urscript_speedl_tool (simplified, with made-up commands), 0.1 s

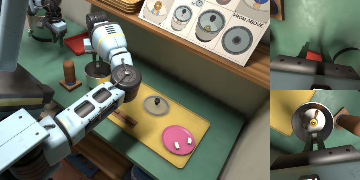R -94 651 797, 1 100 1, -97 1 -23, 14. L -306 657 938, 0 100 0, -77 0 64, 40. Base. Camera 1505, 8 71 70, 99 -12 0

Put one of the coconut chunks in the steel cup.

right: speedl(in_tool([0.004, 0.003, 0.149, 0.00, 0.00, 0.00]), a=5)
right: rq_move(227)
left: speedl(in_tool([0.000, 0.000, 0.000, 0.00, 0.00, 0.00]), a=5)
left: rq_move(163)
set_base([0.000, 0.000, 0.00])
